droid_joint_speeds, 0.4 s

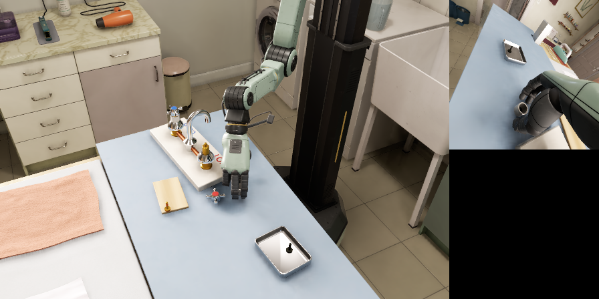R joints -35 15 88 13 -69 -22, 528 391 25, 0 0 -100, 56 83 0, 47, tips 20 22 149, 31 88 150, 8 88 150, -13 48 80. Torso joints 798. Base. Camera 1003 1190 957, -36 -67 -65, -88 47 0

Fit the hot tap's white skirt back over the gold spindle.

[0.00, 0.00, -0.01, 0.00, 0.01, 0.00, 0.73, 0.000, 0.014, 0.000, 0.000, -0.023, 0.000, 0.000, -0.019, 0.000, 0.000, 0.000, 0.000, 0.000, 0.000, 0.000, 0.000]
